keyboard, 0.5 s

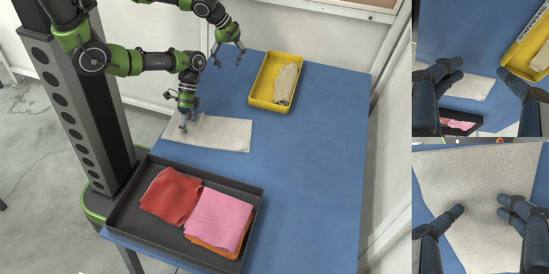R -66 874 823, 0 100 0, 28 0 96, 48, tips 0 -33 146, 12 32 146, -12 32 146. L 82 740 1009, 6 99 -14, 100 -6 4, 49, tips 0 33 146, 12 -33 147, -12 -33 147. Base. Camera 892, 0 75 66, 100 0 0

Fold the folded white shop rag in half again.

R> a18 w29 e2 z2 L> x1
